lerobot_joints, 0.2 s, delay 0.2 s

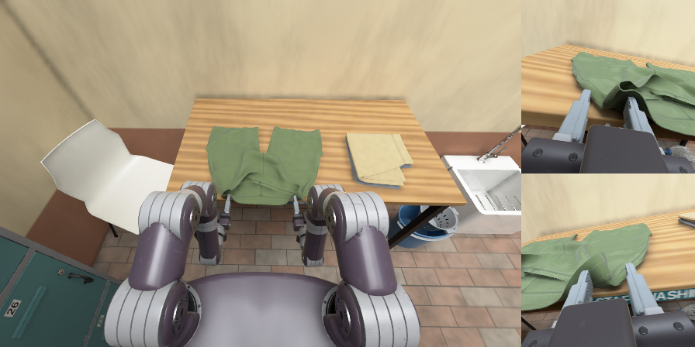R joints -5 71 56 73 1 -111 0, 479 -159 827, 100 6 1, 6 -100 0, 47. L joints -4 75 50 77 1 -113 0, 481 162 827, 100 -6 2, -6 -100 -1, 47. Torso joints 742. Base. Camera 17 1 1609, 60 1 -80, 1 -100 0
{"right_j1.pos": -4.7, "right_j2.pos": 71.0, "right_j3.pos": 56.2, "right_j4.pos": 72.7, "right_j5.pos": 1.1, "right_j6.pos": -110.5, "right_j7.pos": 0.1, "right_grip.pos": 50, "left_j1.pos": -4.0, "left_j2.pos": 74.7, "left_j3.pos": 49.8, "left_j4.pos": 77.0, "left_j5.pos": 0.5, "left_j6.pos": -112.7, "left_j7.pos": -0.1, "left_grip.pos": 50, "t1.pos": 741.5, "forward.pos": 0.0, "left.pos": 0.0, "turn_left.pos": 0.0}

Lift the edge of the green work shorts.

{"right_j1.pos": -3.4, "right_j2.pos": 61.0, "right_j3.pos": 59.4, "right_j4.pos": 84.4, "right_j5.pos": -0.2, "right_j6.pos": -106.4, "right_j7.pos": -0.5, "right_grip.pos": 61, "left_j1.pos": -3.7, "left_j2.pos": 64.7, "left_j3.pos": 53.0, "left_j4.pos": 89.1, "left_j5.pos": 0.8, "left_j6.pos": -108.7, "left_j7.pos": 0.0, "left_grip.pos": 63, "t1.pos": 741.8, "forward.pos": -0.2, "left.pos": 0.0, "turn_left.pos": 0.0}
